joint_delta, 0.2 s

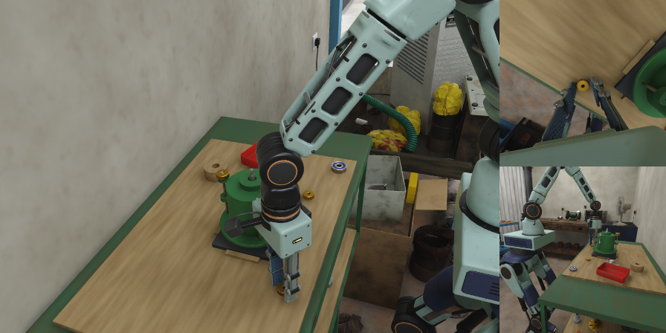R joints -41 26 -9 117 6 37 -23, 387 230 39, 0 0 -100, 77 -63 0, 35. Torso joints 375. Base. Camera 203 735 683, 35 -75 -57, -92 -37 -7

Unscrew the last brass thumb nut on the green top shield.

R481488477497510517576500 B500500500
